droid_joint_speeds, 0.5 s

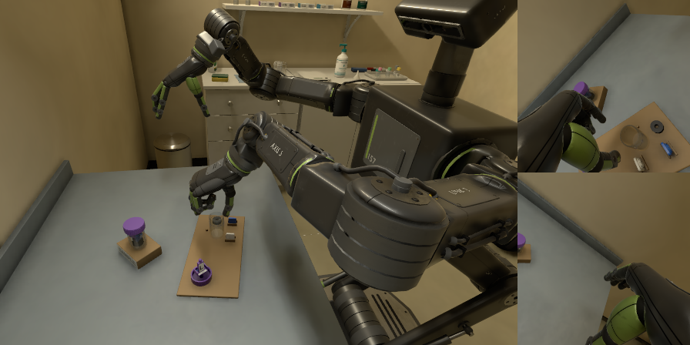R joints 88 40 -52 95 -119 102 -138, 550 -214 998, 0 0 -100, 100 0 0, 96, tips 15 -12 123, 21 106 124, 4 106 125, -13 107 122, -28 104 102. L joints 103 24 -98 108 64 -74 78, 493 8 858, 1 0 -100, -98 19 -1, 30, tips 15 -16 125, 15 -77 126, 6 -44 75, -10 -40 66, -21 -39 59. Torso joints 257. Base. Camera 500 518 1272, -18 -83 -53, -98 18 5

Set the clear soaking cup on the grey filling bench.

[0.00, 0.00, 0.00, 0.00, 0.00, 0.00, 0.00, 0.00, 0.000, 0.000, 0.000, 0.000, 0.000, 0.000, 0.000, 0.000, 0.000, 0.000, 0.000, 0.000, 0.000, 0.000, 0.000, -0.03, -0.12, 0.00, 0.01, -0.04, -0.06, 0.12, 0.69, 0.000, 0.000, 0.000, 0.000, 0.000, 0.000, 0.000, 0.000, 0.000, 0.000, 0.000, 0.000, 0.000, 0.000, 0.000, 0.000, 0.000, 0.000, 0.000]
